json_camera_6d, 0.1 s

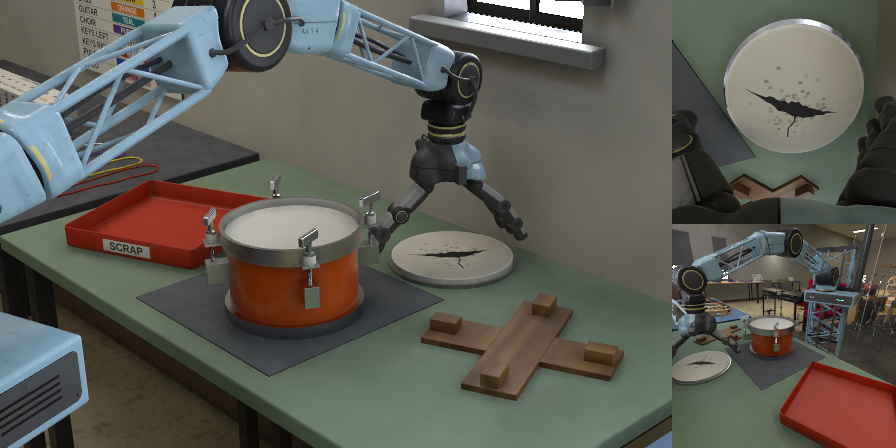R 178 29 1824, 3 93 37, 95 -14 27, 152, tips 0 -119 156, 30 117 161, 0 119 160, -30 119 160. Camera 1555, -3 -93 -37
{"arm": {"position": [0.178, 0.029, 1.824], "rotation": [-0.307, -0.349, 0.885, 0.951, -0.139, 0.275], "gripper": 0.152, "thumb": [0.000, -0.119, 0.156], "index": [0.030, 0.117, 0.161], "middle": [0.000, 0.119, 0.160], "ring": [-0.030, 0.119, 0.160]}}

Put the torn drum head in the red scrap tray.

{"arm": {"position": [0.180, 0.028, 1.827], "rotation": [0.098, -0.375, 0.922, 0.995, 0.012, -0.101], "gripper": 0.152, "thumb": [0.000, -0.120, 0.156], "index": [0.030, 0.118, 0.160], "middle": [0.000, 0.118, 0.160], "ring": [-0.030, 0.119, 0.160]}}
